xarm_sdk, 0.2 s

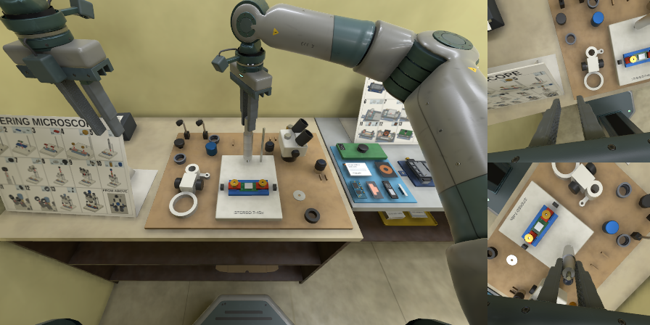R 612 -13 205, 0 0 -100, 87 50 0, 24. L 467 298 300, 0 0 -100, -11 -99 0, 32. Base. Head 0 48. Camera 135 2 560, 67 0 -74, 0 -100 0
right.set_servo_cartesian([612.0, -13.3, 205.1, 179.9, 0.0, 120.0])
right.set_gripper_position(162)
left.set_servo_cartesian([467.2, 297.5, 299.5, 179.9, -0.1, -6.2])
left.set_gripper_position(215)
base.move(0.0, 0.0, 0.0)
head.move(0.0, 47.8)

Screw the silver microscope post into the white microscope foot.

right.set_servo_cartesian([612.1, -13.2, 200.1, 179.8, 0.0, 120.0])
right.set_gripper_position(88)
left.set_servo_cartesian([467.0, 297.4, 299.7, 179.9, -0.1, -6.2])
base.move(0.1, -0.1, 0.0)
head.move(-0.1, 47.8)
